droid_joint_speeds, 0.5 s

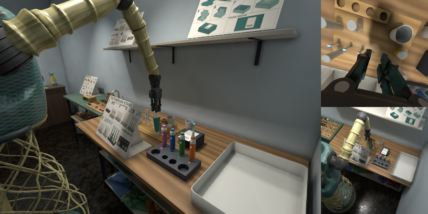R joints 122 6 4 95 -14 -27 16, 781 -236 963, 0 0 -100, -11 -99 0, 26. Torso joints 812. Base. Camera 7 -945 1335, 72 62 -32, 65 -76 -2

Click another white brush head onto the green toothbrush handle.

[-0.16, -0.27, 0.09, -0.11, 0.09, 0.06, 0.21, 0.77, 0.002, 0.000, 0.000, 0.000]
